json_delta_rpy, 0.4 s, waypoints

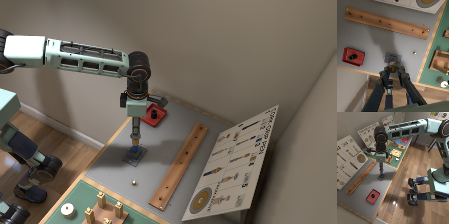R 617 117 155, 0 0 -100, 32 -95 0, 24. Base. Camera 828 -483 963, -12 66 -74, 95 29 11

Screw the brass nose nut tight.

{"arm": {"position": {"x": 0.0, "y": -0.1, "z": -0.2}, "rotation": {"roll": 0.1, "pitch": 0.2, "yaw": -14.4}, "grip": 0.09}, "base": {"forward": 0.1, "left": 0.0, "turn_left": 0.0}}
